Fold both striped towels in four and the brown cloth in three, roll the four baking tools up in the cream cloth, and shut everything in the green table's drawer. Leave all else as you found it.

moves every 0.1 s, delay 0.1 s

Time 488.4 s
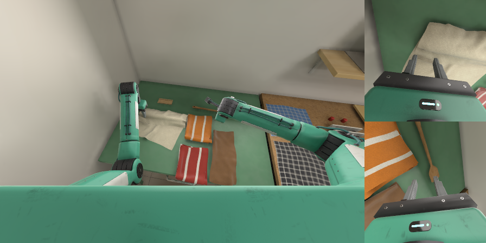C555 R554660375510586549542451577044e626607297 L441670380501600505598500481044e450641287 E500555

R471499493494515507500e474510515
R470499493494515506500
R470500493495515506500
R469499494495515506500
R469499495494515506500
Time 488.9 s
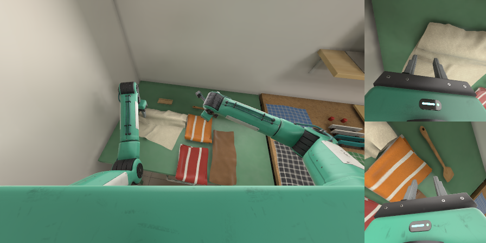C555 R539660371511592537567466566044e612613304 L441670379501600505598500481044e450641287 E500555

R469498496495515507500
R470499497495515507500
R471499497495515506500
R471499497494516506500
R472499497494516506500
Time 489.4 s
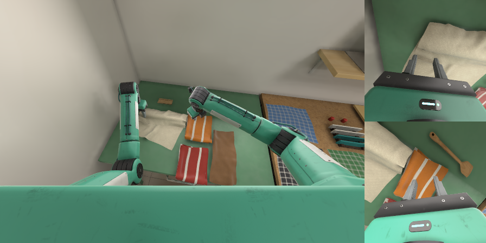C555 R523660370508597524586481547044e595619308 L441670379501600505598500481044e450641287 E500555

R473500497495515506500
R475500497496515506500
R476500498496516506500e476503504
R478502498496516504500e476502504
R479505498496516503500
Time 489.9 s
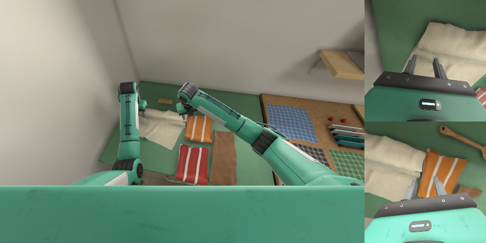C555 R509660369503599513598494521044e582622309 L441670379501600505598500481044e450641287 E500555

R480509498496516502500
R481512498497517502500
R484513498497515502500
R486512498498513502500
R490509499498511502500
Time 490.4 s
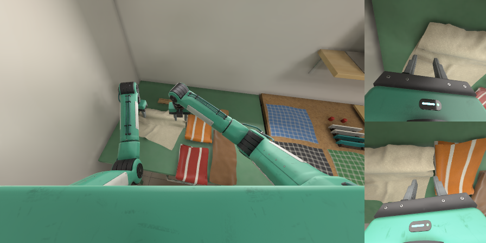C555 R500666368502600505600498492044e570625308 L441670379501600505598500481044e450641287 E500555

R493507499499508501500
R496504500500504501500
hold
R500499499500501500500
hold
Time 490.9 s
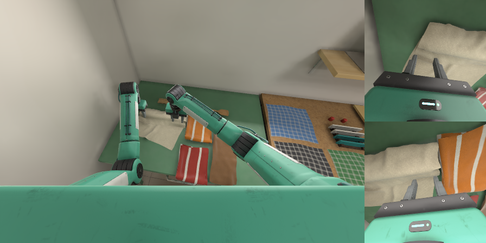C555 R497669369501600504598500482044e568626307 L441670379501600505598500481044e450641287 E500555

R500499499500500500500
R501500499 L500500499
R501502499 L500502499
R501505499 L501504498
R501508498 L501506498
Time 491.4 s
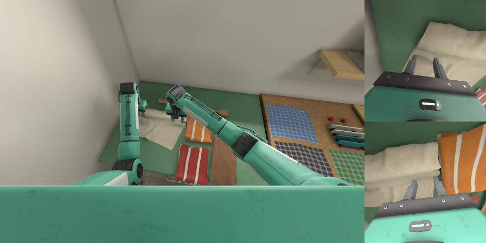C555 R497670369501600503598500482044e567626307 L441671379501600505598500481044e450641287 E500555

R502511498 L501509498
R503513498 L501511498
R502512498 L501510498499500500500
R501510498 L501508499
R501508499 L500506499
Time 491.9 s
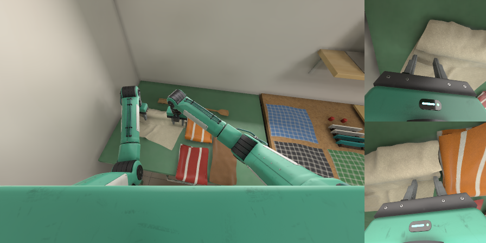C555 R497677368501600503598500482044e568628305 L441676379501600503598500481044e450642286 E500555

R501506499 L500505498
R501503499
L501500499
hold
hold
hold
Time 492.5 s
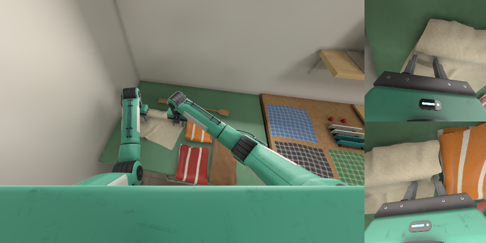C555 R498679368501600503598500482044e568629305 L441678379501600504598500481044e450643285 E500555

hold
hold
R501499499 L501499499
hold
L501499499
R501499499
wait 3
R500500499
R500501499 L500500500
R500501499 L500501500
R501502499 L500502499
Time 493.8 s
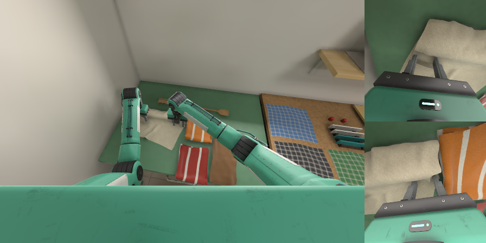C555 R498679368501600503598500482044e568629304 L441678379501600504598500481044e450642285 E500555

R501502499 L501502499
R501502499 L501502499
R500502499 L501502499
R500502499 L500502499
L500502499
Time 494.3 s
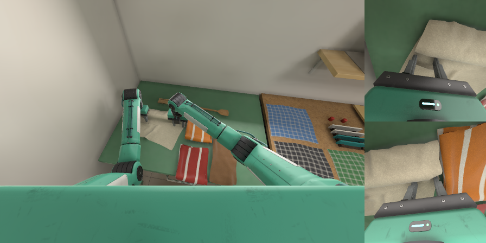C555 R498680368501600503598500482044e568629304 L442680379501600504598500481044e450643285 E500555

R500501499 L500502499
L500502499
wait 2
R500501499500500501497 L500502499500500500497
R500502499
R500502499500500500497 L501502499500500500497
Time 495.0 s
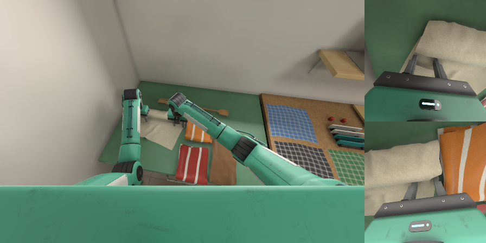C555 R498681368501600504598500482041e567629304 L441680379501600504598500481042e450643286 E500555

hold
R500502499500500500497 L500502499500500500497
hold
R500501499500500500497 L500502499500500500497
R500502499
